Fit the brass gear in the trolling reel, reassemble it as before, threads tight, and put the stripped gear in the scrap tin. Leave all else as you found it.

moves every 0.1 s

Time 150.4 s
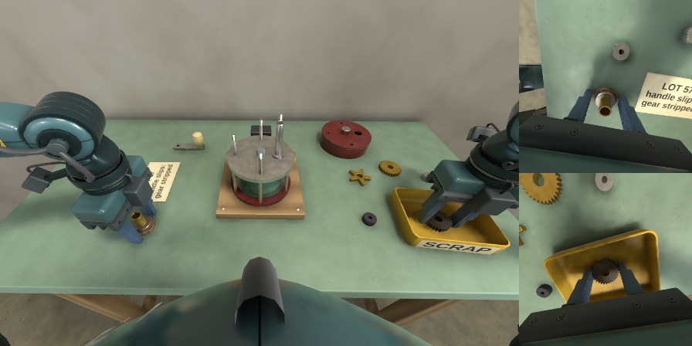C545 R585589300500600499599500484046e636536245 L448590297500600500508500600048e379525269 E500546

hold
hold
R500500500500500500512 L500500500500500500460
L500500500500500500460
L500500500500500500460
L500500500500500500462
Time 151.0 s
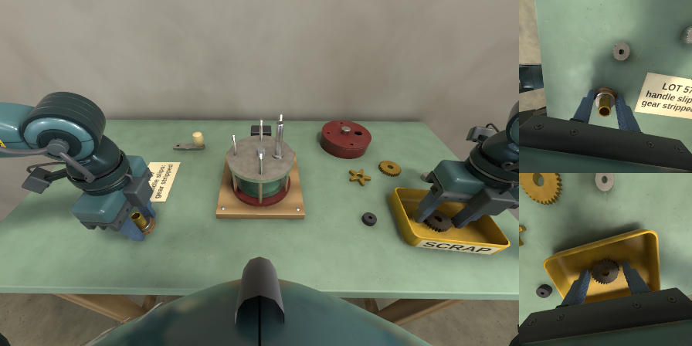C545 R585590300500600499599500484058e636536245 L448590297500600500508500600037e379525269 E500546

hold
hold
R500498500
R500490500
R500481500
R500475500
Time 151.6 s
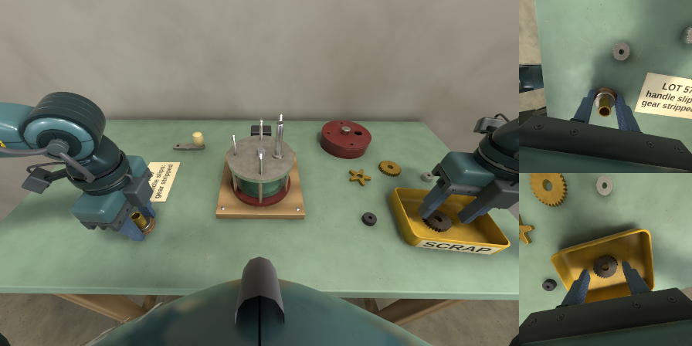C545 R585585300500600499599500484058e636535245 L448590297500600500508500600037e379525269 E500546

R500474501500502500500 L500499500
R498479508500511500500e496487510 L500494500
R497485518500522500500e495485517 L500486500
R495490529500535500500e492486526 L499474501500499500500
R493496538500544500500e488484533 L499462501
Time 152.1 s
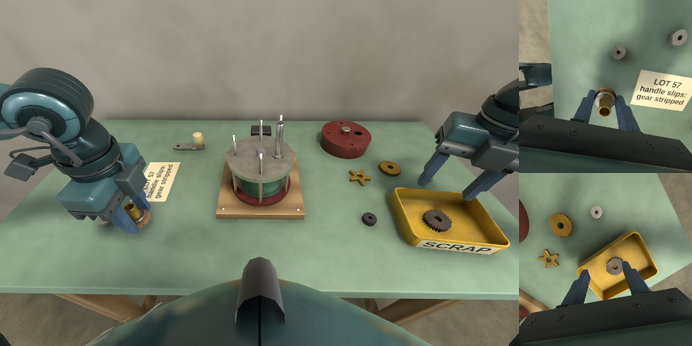C545 R583575309500600499584499446058e633529252 L448582297500600500507500600037e378523268 E500546

R492499543500547500500e485483535 L498456501500499501500
R492501543500547500500e484485533 L497455502500498501500
R492506542501548500500 L495454504
R493510540501546500500 L493454505499499500500e502483493
R495514531501539500500 L490456507499498500500
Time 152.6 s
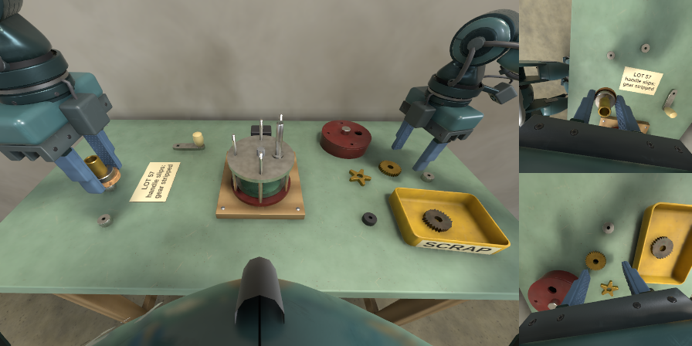C545 R579577330500600498519498402058e624522270 L445559299500600500505500600037e379514264 E500546

R497517520501529500500 L487458510500498500500
R499515509501515500500 L482462513
R499510503500505500500 L478467516500498500500
R500505500 L479479515
L482491513
